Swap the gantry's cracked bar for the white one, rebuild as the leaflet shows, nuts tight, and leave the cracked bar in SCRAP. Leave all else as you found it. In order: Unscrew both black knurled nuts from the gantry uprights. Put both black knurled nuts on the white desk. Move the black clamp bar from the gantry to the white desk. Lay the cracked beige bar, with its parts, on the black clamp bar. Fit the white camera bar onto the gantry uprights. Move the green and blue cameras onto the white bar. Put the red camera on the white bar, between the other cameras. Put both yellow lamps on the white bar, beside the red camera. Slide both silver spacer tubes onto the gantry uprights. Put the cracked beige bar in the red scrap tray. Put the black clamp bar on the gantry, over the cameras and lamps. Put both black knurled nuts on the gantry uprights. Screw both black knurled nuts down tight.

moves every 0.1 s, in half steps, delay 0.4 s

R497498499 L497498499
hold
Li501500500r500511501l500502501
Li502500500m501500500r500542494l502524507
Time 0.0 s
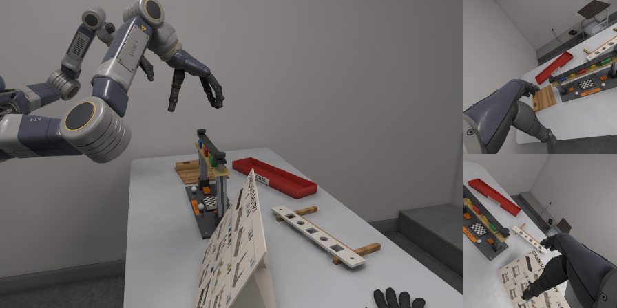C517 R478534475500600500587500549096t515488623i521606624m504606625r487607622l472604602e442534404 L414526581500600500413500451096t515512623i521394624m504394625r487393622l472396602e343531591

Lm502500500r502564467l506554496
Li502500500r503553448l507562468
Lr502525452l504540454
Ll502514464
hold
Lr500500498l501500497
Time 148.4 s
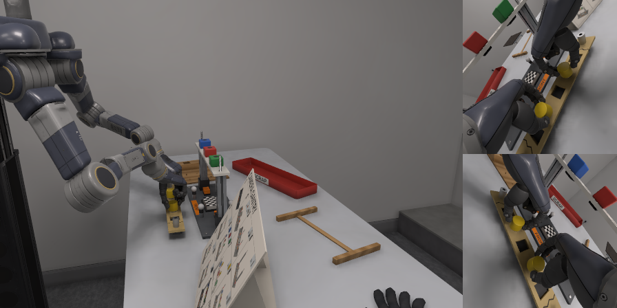C517 R448630539500600500567500575030t515522625i524567625m506567626r490540566l479539560e421575441 L442630568500600500406500533028t515477625i524434626m506434626r490460566l479461559e354564621

R499458498e517486496 L499458498r500500497l500500498
R500438500m500493498r500500497l500500498e522484497 L502438499
R506422501t500511498r500500497l500500498e530480502 L507422500r500499497l500499498
R522412504l500500498e542470508 L524410503
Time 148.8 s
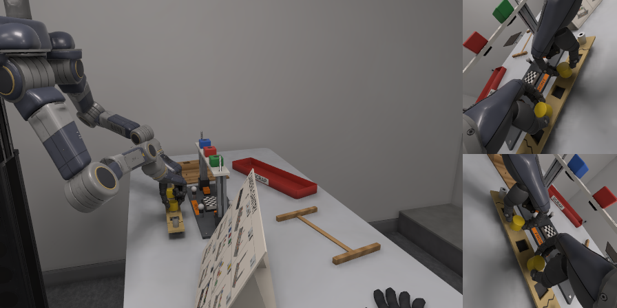C517 R449630539500600500567500575027t515525624i524568625m506567626r491540563l479539557e421575441 L442630568500600500406500533026t515476624i524435625m506435625r490460561l479461555e354564621

R539408508i499495499r499501497l500501498e553460515 L539406508
R551406512t501512497l500501498e557454520 L550406510m500508497r500499498l500499499e565454526
R555408514t501513497e556450523 L554408512
R554408512i499494499r500501499l500501499e552446523 L555408511
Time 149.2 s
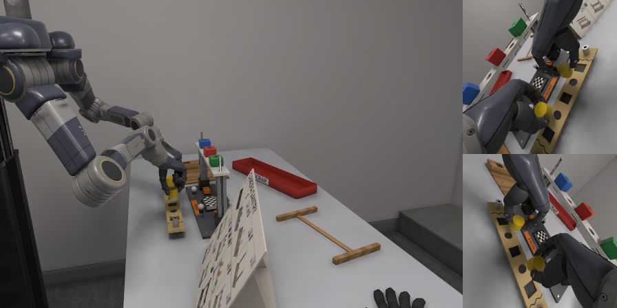C517 R450615540500600500567500575027t515525624i524567625m506566626r491540559l479540554e425572441 L443615568501600500406500533026t515476624i524435625m506435626r490460558l479460553e356560624

R555408511e549444523 L555410511500500500500r499499499l500499499
R557410513i499494498m500493497r500502499e545444525 L555410511
R559416513t501513497e539444527 L558416512
R565440515t501514496i499494498e529454526 L564440513
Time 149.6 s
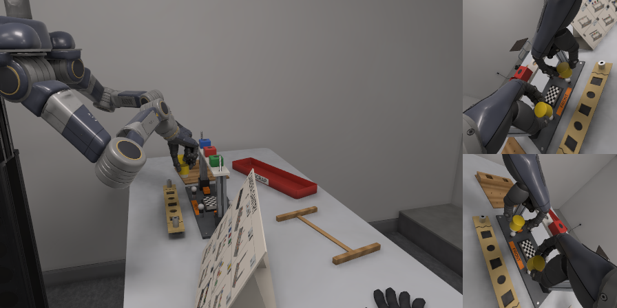C517 R461595543500600500567500575027t515525624i524567625m506566626r490540557l479541552e437562445 L454595571500600500406500533026t515476624i524435625m506435626r490459556l479459551e368551630

R565468515r500501499e519468526 L565468515
R551492512e509484518 L551492512
R533502507 L533502507
R513502501 L513504501
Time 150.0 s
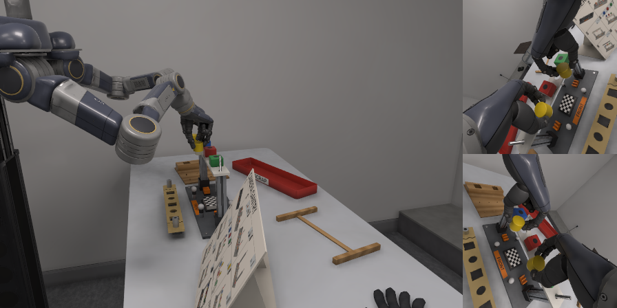C517 R474576546500600500566500575027t516525624i524567625m506566625r490542556l478541551e447550451 L467577574500600501406500534026t515476624i524435625m506435626r490458556l478458551e381539632

hold
R498498497 L497498499
L497498499
R499504498 L499502498
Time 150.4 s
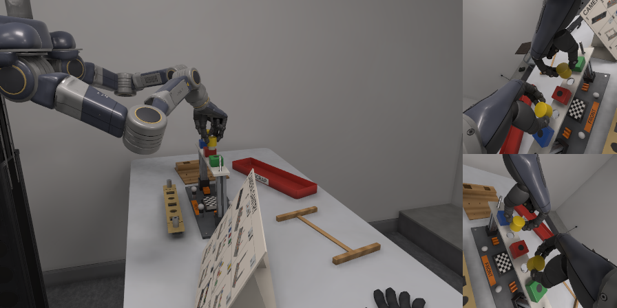C517 R484575549500600500566500575027t516525624i523567625m506566625r490543556l478541551e450545455 L478575576500600500406500534026t515476624i524435625m506435626r490458556l478458551e389536630

R499518498 L499518498
R498532497 L501534497
R499540496 L501540497
R498540497 L498538497
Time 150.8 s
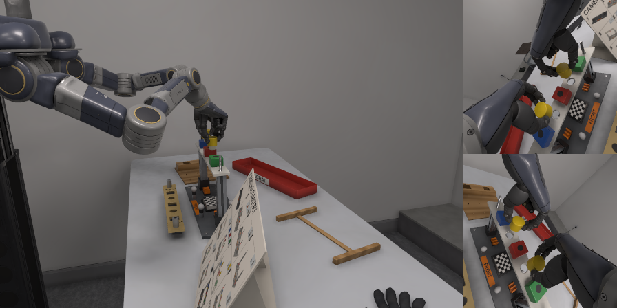C517 R484575549500600500566500575027t516525624i523567625m506566625r490543556l478541551e450545455 L478575577500600500406500533026t515476624i524435625m506435626r490458556l478458551e389536630

R498534497 L499532498
R498524497 L499524498
R497518499 L496518498
R497514499t500513497 L496518498
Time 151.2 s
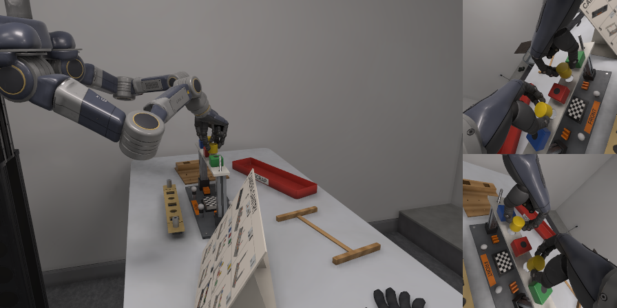C517 R485582549500600500567500575027t516525624i523567625m506566625r490543556l478541551e448548455 L478583576500600500406500534026t515476624i524435625m506435626r490458556l478458551e389540629

hold
hold
L499498498
hold
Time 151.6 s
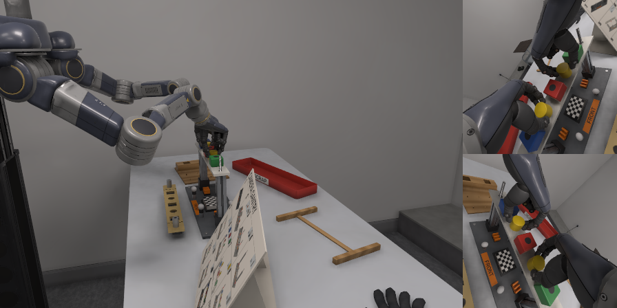C517 R484588549500600500567500575027t516525624i523567625m506566625r490543556l478541551e446552454 L478588576500600500406500533026t515477624i524435625m506435625r490458556l478458551e388543628

Rt500510498i500495499m500494498 Lt501488497i499506498m500506498r500499500
R499498498t500503500i500498500m500498500 Lt500496499i500502499m500502499
Rt500499500i500501500m500501500 L499496498t500501500i500499500m500499500r500501500
R499494498t500498500i500502500m500502500 L499494498t500502500i500498500m500498500r500501500
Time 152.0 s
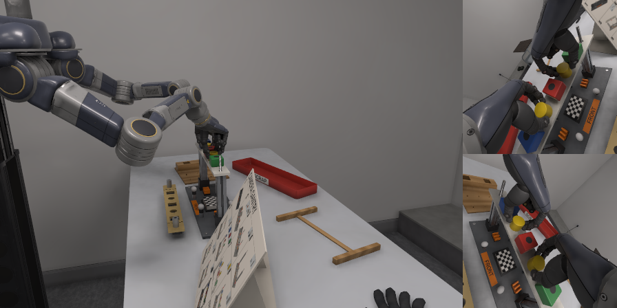C517 R484588549500600500567500575027t515525624i523567625m506566625r490543556l478541551e446552454 L478588576500600501406500533026t515477624i524435625m506435625r490458556l478458551e388544627

R498490497t500497500i500504500m500504500 L496490498t500503500i500496500m500497500e504490502
R496478498t500496500i500505500m500504500e508486497 L496476498t500504500i500495500m500496500e506484506
R494464494502502499500t500494500i500507500m500509500r500498504l500499502e511480495 L493462500t500507500i500489500m500490500r500501502l501502502e503480508
R483452478500510500500i500506500r500499503l500498505 L477452508500492500500t500504500i500491500r500501506l501502505e490478514
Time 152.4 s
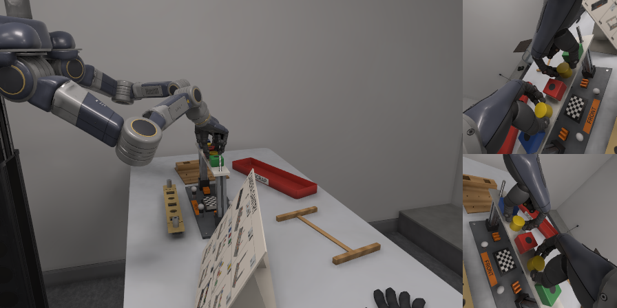C517 R485588549500600500567500575029t515524624i524568625m506567626r490543556l478541551e446552454 L478588576500600501406500533028t515478624i524435625m506434625r490458556l478458551e388544627

R468450459500518500500r500498507l500499504 L456450520498482501500
R452468443500526500500r500499504 L433468530500474500500t500499500l500501503
R442494431500530500500l500500502 L421494536500470500500r500500502l500501504
R439520425500532500500r500500502 L416520536500468500500r500500502
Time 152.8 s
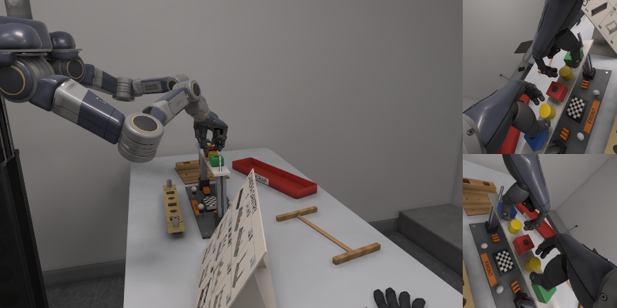C517 R484582548500600500568500574041t515519624i524574625m506574626r490542557l478541552e447550454 L477582577500600500406500533042t515484624i524426625m506427626r490459557l479459552e388541629

R441540429498532501500r500500502 L421538536501468502500r500500502l500499503e417530505
R450560439498528501500l501500502e449546459 L433558533501472502500r500500502l500500502e423538496
R459576448498524501500r500500502e444548463 L444574528500478500500r500500502e428544485
R464586457500520500500r500500502e437550467 L454582521500482500500r500500502e432546478
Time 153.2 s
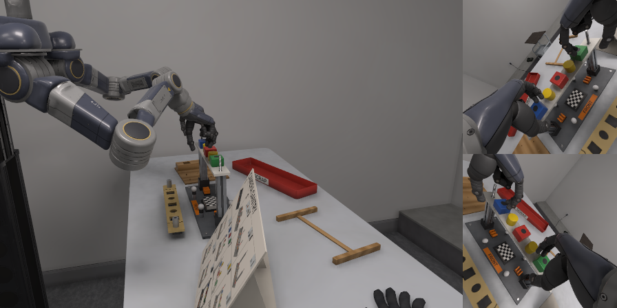C517 R474578535501600501581499559046t515516624i524577625m506578626r490540562l478540556e445552446 L463578584501600500401501513046t515484624i524422625m506423625r490460562l479461557e376540633

R467586462500516500500l500500501 L457584519501484502500e438544472
R468588463498516501500 L456586517501484502500e440540468
R470586465498516501500l500499501 L459586518500484500500e442536467
R472576468500514500500 L465576516500486500500
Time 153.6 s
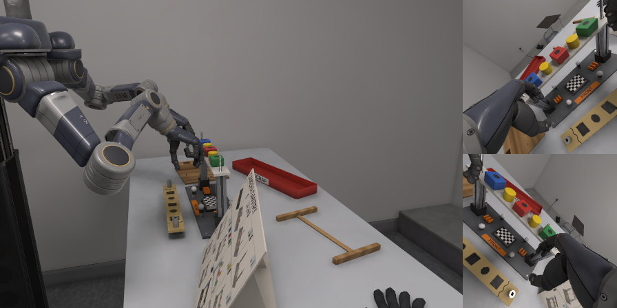C517 R464592522501600500591499541046t515516624i524577625m506578626r490540565l479540558e433562436 L448592590501600500400501493046t515484624i524422625m506423625r490460565l478461560e358549632

R478562474500510500500 L470562513500488500500
R485544481500508500500 L477544508500492500500
R489528488 L484528506500494500500
R493514493500502500500 L492512503
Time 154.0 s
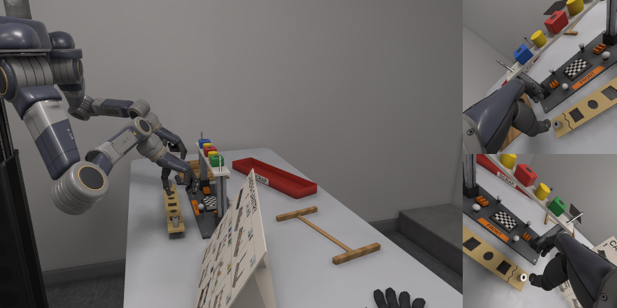C517 R458611514500600500595500530046t515516624i524577625m506578626r490540566l479539559e419571430 L440611594500600500402500481046t515484624i524422625m506423625r490460566l478461560e344558625

hold
hold
hold
hold
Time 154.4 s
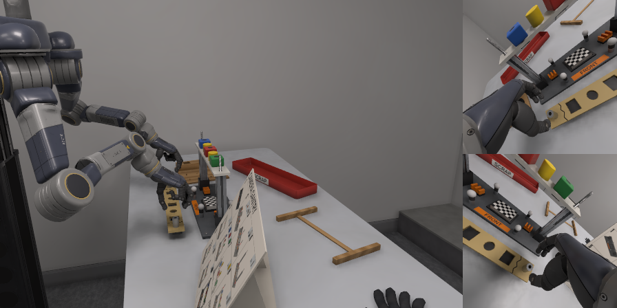C517 R455619511501600500597499525046t515516624i524577625m506578626r490540566l479539560e412574427 L436619596500600500403500476046t515484624i524422625m506423625r490460566l478461560e337561619

R499518498t500504500i500496500m500495500 L496518498t500496500i500504500m500504500
R499538498t500505500i500495500 L494538499501500502500t500495500i500505500m500505500
R499546498t500505500m500495500 L494546499t500495500m500505500
R497542499499500503500t500504500i500495500m500494500 L496544498t500496500i500505500m500505500e505504497
R497532499t500504500i500496500m500495500 L496534498t500496500i500505500m500505500e509496506
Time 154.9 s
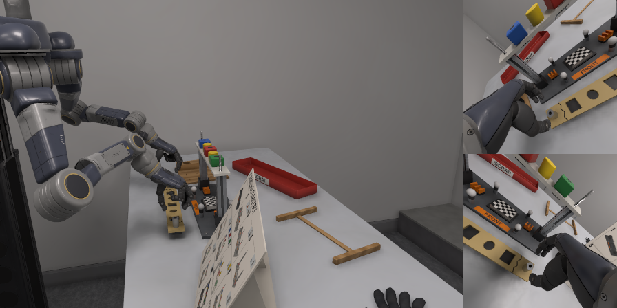C517 R455620511501600500597499525046t515516624i524577625m506578626r490540566l479539560e412574426 L436620596500600500403500476046t515483624i524422625m506423625r490460566l478461560e337562619

R497520499t500504500i500496500m500494500 L497520499t500496500i500505500m500505500e511494509
R499510498t500504500i500496500m500494500 L497508499t500496500i500505500m500505500e506496506
R499502498t500504500i500496500m500494500 L497502499t500496500i500505500m500505500e504498502
Rt500504500i500496500m500494500 Lt500496500i500505500m500505500e503500501
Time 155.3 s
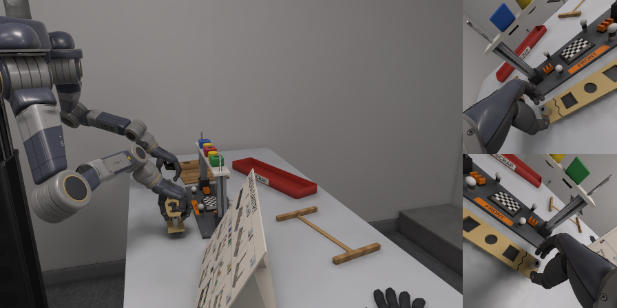C517 R455629511499600500597501525034t515522624i524571625m506570626r490540566l479539560e410575427 L435629596499600500403499476034t515478624i524429625m506429625r490460566l478461560e337564617

Rt500505500i500496500m500494500 Lt500496500i499505500m500505500
Rt500505500i500496500m500494500 Lt500496500i499505500m500505500
Rt500505500i500495500m500494500 Lt500496500i500505500m500506500
Rt499500500i500495500m500499499 Lt500495500i500505500m500506500
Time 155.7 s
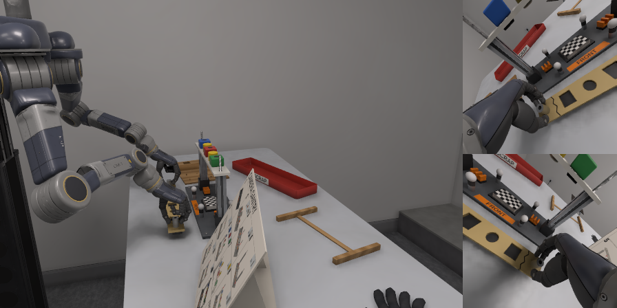C517 R455632511499600500597501525023t515526624i524566625m506563626r490540566l479539560e410575427 L435631596499600500403499475023t515473624i524435625m506436626r490460566l478461560e338562619

Ri500495500 Lt500499500i500501500m500501500
R499496498t500503499i499500500m500498499 L499496498t500494498i499502499m500502498r500500499l501499499
R499480498t501509498i499499499m500495499r500500499l500500499 L499480498t500491497i499502498m500503497r500500497l501500497
R499460498r500500497l501500497 L499460498
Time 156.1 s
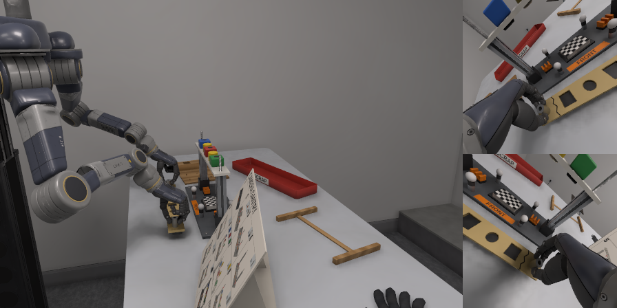C517 R455631511499600500597501525014t516530625i524561625m506558626r490540566l479539560e410575427 L435631596499600500403500476015t515470625i524440626m506441626r490460566l478461560e338563619

R500440500i500498499 L500442500i500505499m500505499r500500497l501500497
R506426501t500506498i500497499r500500497e518492502 L506426501r500500497l501499497
R518416502r500500497l500501498e530490509 L518414502
R532408505e543486517 L530408506t500492498r500500497l500500498
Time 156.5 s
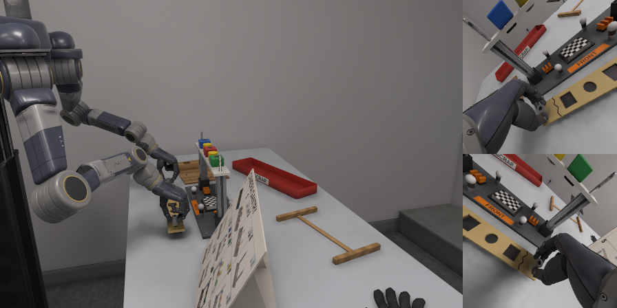C517 R455629511499600500597501525013t515531624i524560625m506557626r490540565l478539559e410575427 L435629596499600500403499475013t515469624i523440625m506442625r490459564l479461558e338562619

R542408508e552480523 L539406508l500499498
R547408510t500507499r499501498l500501498e560472525 L544408509
R549410508m500495498e564466525 L545408511r500499498
R547408510e567458525 L545408511
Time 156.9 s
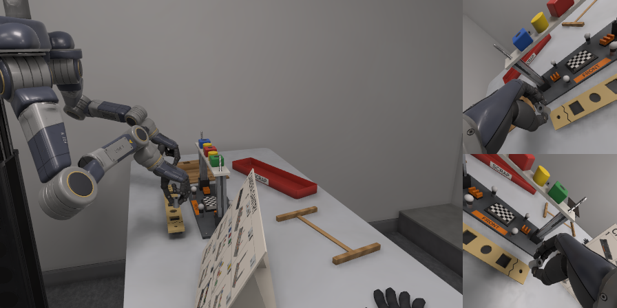C517 R458612511499600500597501525013t516531624i524560625m507557626r490540562l479539556e414573428 L438612597500600500403500475012t515469624i524441626m507442626r490460561l479460555e340557624

R547408510501502497500r500501499e564452525 L544408509
R547408510e560446525 L546408508
R550410510m499495498e555444526 L549410508t501492499r499499499l500499499
R554418510e551444526 L551418512
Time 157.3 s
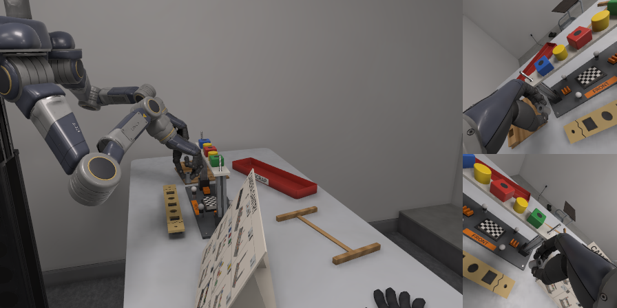C517 R467595513499600500597501525012t516531625i524560625m507557626r490541560l478540554e426567433 L446594599499600500403499476012t515469624i524441626m507442626r490459559l479460553e352549631

R561444512e539454522 L557444513
R563472511 L558472512
R549494508 L547492510
R531502503t501508498r500501499l500500499 L529502507
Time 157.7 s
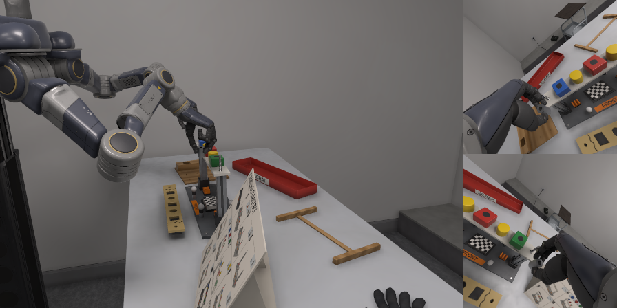C517 R479572517500600500597500525012t516531625i524560625m507556626r490542559l478541554e439556439 L458572602499600500403499476013t515469625i524441626m507442626r490458558l479459552e365538636

R513502501 L511502502
Rm500495497 L500498500
R496500498r500500499
hold
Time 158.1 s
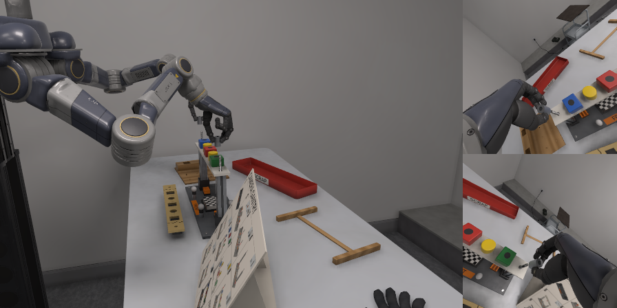C517 R491567519500600500597501524012t516531625i524560625m506556626r490542559l478541554e446549443 L470567605499600500403499476013t516469625i524441626m507442626r490458557l478458552e376533635

L499500498
hold
Rt499508497l501501500 L499500498
hold
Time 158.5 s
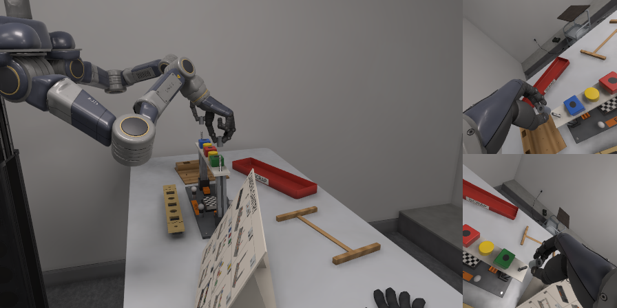C517 R492568520500600500597500524012t517531625i524560625m506556625r490542558l478541553e446549444 L471567605499600500403499476013t516469625i524441626m507442626r490458557l478458552e377533635

hold
hold
hold
R499510498 L497510499
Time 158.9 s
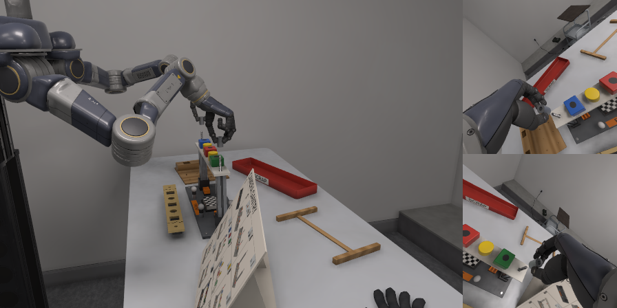C517 R492568519500600500597500524012t516531624i524560625m507556625r490542557l478541552e446549444 L471568605499600500403499476013t516469625i524441626m507442626r490458557l478458552e377533635

R497522499 L497522499e497506499
R497528499 L497528499501498497500
R497528499 L497528499
R496522498 L497522499500500500500
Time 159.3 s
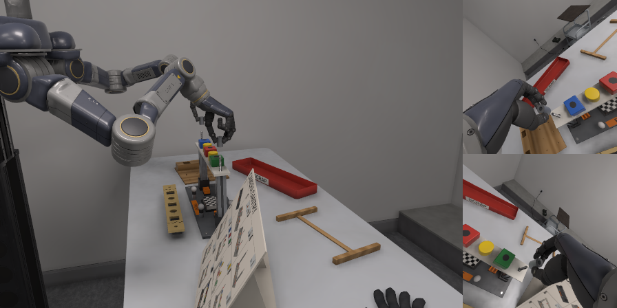C517 R492568520500600500597500524012t516531624i524560625m507556625r490542557l479541552e446549444 L471568605500600500403500476013t516469625i524441626m507442626r490458557l478458552e377533635

R498514497t498508498 L497514499
R499510498 L499510498
R497510499 L496510498t501491497
L496508498
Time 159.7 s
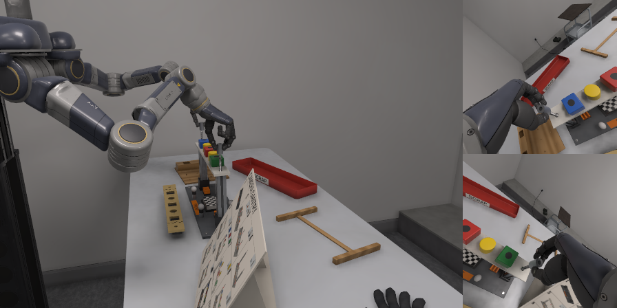C517 R492574520500600500597500524012t516531624i524560625m507556625r490542557l479541552e444552443 L471574605500600500403500475013t516469625i524441626m507442626r490458557l478458552e375536635

R499500498
hold
hold
L498498497
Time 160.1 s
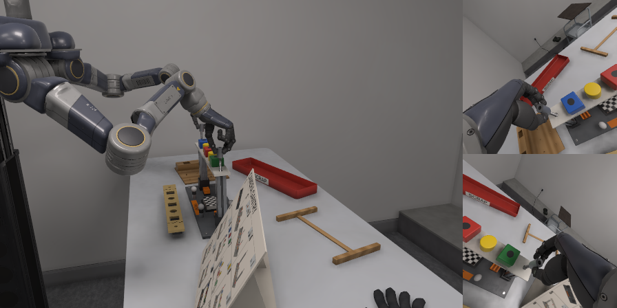C517 R492576520500600500597500524012t515531624i524560625m507556625r490542557l479541552e443554443 L471576606501600500403501475012t515469625i524441626m506443626r490458557l478458552e375537634

L498492497
L498488497
Rt500508499 L498488497
hold
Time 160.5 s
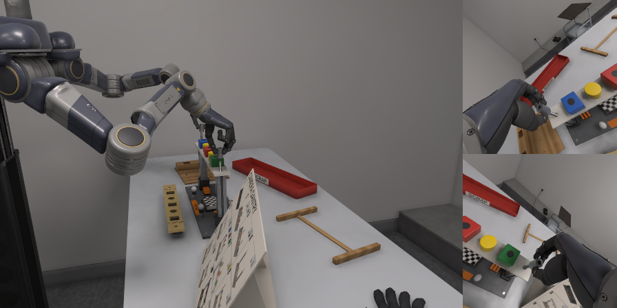C517 R492577520500600500597500524012t515531624i524560625m507556625r490542557l479541552e443554443 L471576606501600500403501475012t515469624i524441626m506443626r490458557l478458552e375538634

hold
hold
L497498499
Lt502492498i498505498m500503498
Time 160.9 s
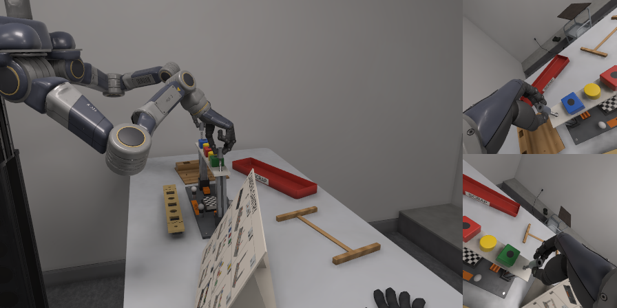C517 R492577520500600500597500524012t515531624i524560625m507556625r490542557l479541552e443554443 L471574605500600500403500475012t516469624i524441626m506443626r490458557l478458552e375537634

L498498501
L500500500
L500504500
L499508498
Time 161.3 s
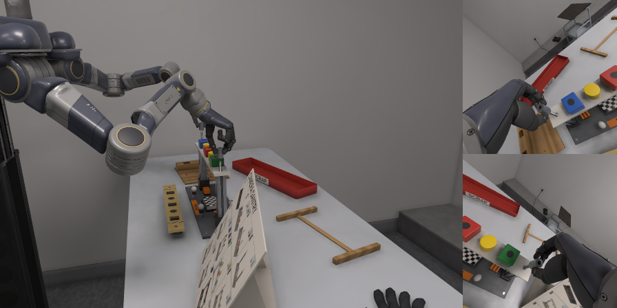C517 R492577520500600500597500524012t515531625i524560625m507556625r490542557l479541552e443554443 L470574605500600500403500475012t516469624i524441626m506443626r490458557l478458552e375537634

L497508499
L497508499
hold
L499502498t499492498m500502499
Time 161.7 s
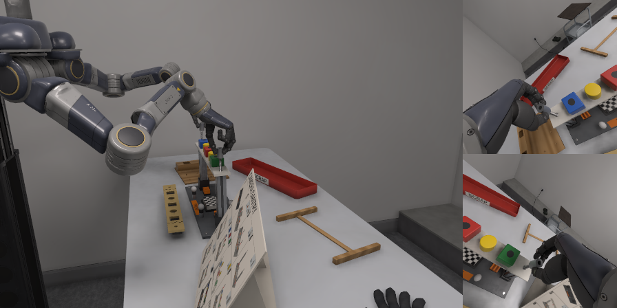C517 R492577520500600500597500524012t515531625i524560625m507556625r490542557l479541552e443554443 L471575606500600500403500475012t517469624i523440626m507443625r490458557l478458552e375537634

hold
hold
hold
hold
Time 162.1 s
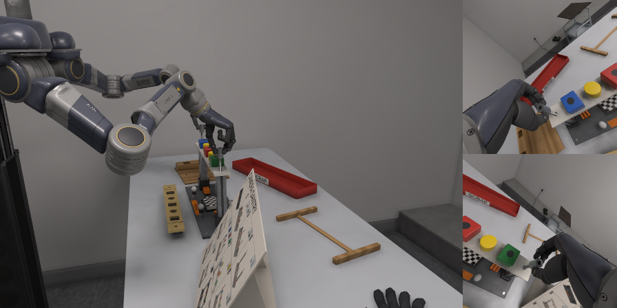C517 R492577520500600500597500524012t515531625i524560625m507556625r490542557l479541552e443554443 L471576606500600500403500475012t517469624i523440626m507443625r490458557l478458552e375538634

hold
L497498499
Rt501508498m499494498
hold
L496498498
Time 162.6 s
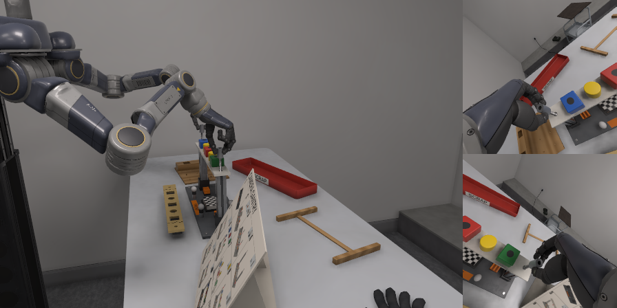C517 R492577520500600500597500524012t515531625i524560625m507556625r490542557l479541552e443554443 L471577606500600500403500475012t516469624i523441625m507443625r490458557l478458552e375538634

hold
L497498499
R499502498 L499500498
R497512499 L499512498
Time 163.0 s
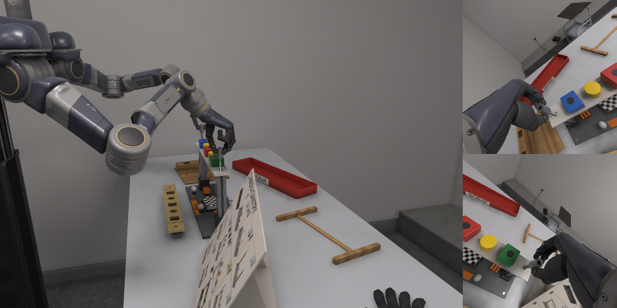C517 R492577520500600500597500524012t516531625i524560625m506556625r490542557l479541552e443554443 L471577606500600500403500475012t516469624i523441625m507443625r490458557l478458552e375538634

R497524499 L499524498e496510498
R499532498 L497532499e496510498
R498536497e491510494 L497534499
R498532497500498500500 L497532499
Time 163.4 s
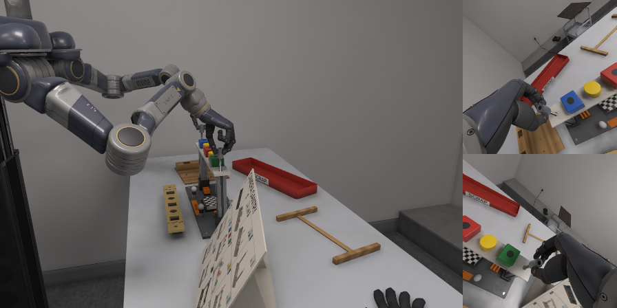C517 R492577520500600500597500524012t516531625i524560625m506555625r490542557l479541552e443554443 L471577606500600500403500475012t516469624i523441625m507443625r490458557l478458552e375538634

R496526498t498508498 L500526500
R497520499 L499518498
R499512498 L499512498
hold
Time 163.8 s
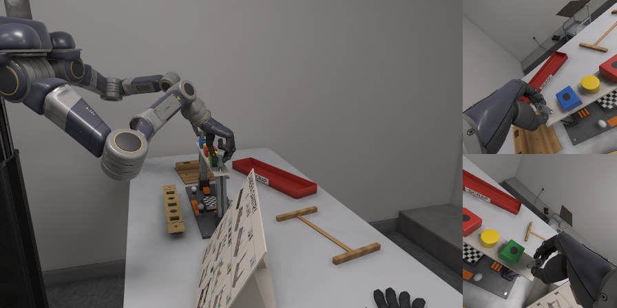C517 R492584520500600500597500525012t517531625i524560625m506555625r490542557l479541552e441556442 L470584606500600500403500475012t516469624i523441625m507443625r490458557l478458552e374541633

Lt499492498m499501500
hold
R499502498
Rt499506498i500499500m500497498 Lt500494499i500504499
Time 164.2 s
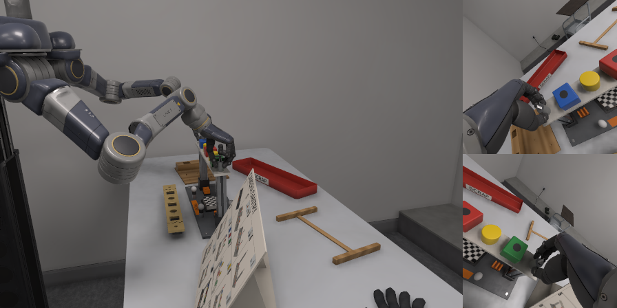C517 R492588520500600500597500525012t516531625i524560625m506555625r490542557l479541552e439558442 L471588606500600500403500475012t516469624i523441625m507443625r490458557l478458552e373543632

Rt500502500m500499500 Lt500498500i500501500m500501500
R499498498t500499500i500501500m500501500 L497496499t501501500i500499500m500499500
R499496498t500498500i500502500m500502500 L497494499t501502500i499497500m500498500
R497492499t500497500i500504500m500503500 L499490498t500503500i500496500m500496500
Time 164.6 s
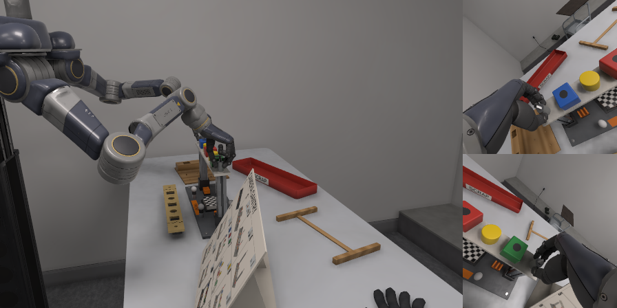C517 R492588520500600500597500525012t516531625i524560625m506555625r490542557l479541552e439558442 L471588606500600500403500475012t515469624i523441625m506443625r490458557l478458552e373544632

R497476499t500496500i500505500m500504500 L498476497t500504500i500495500m500495500
R496456498t500493500i500508500m500512500r500498503l500498502 L493460490t500511500i500488500m500485500r500501504l500500502
R497434495t499495499r500497504l500498503 L483450471t500518500i500481500m500479500l501502505
R494420487t499498499r500499506l500499502e525462498 L473448448t500524500i500475500m500473500e513476506
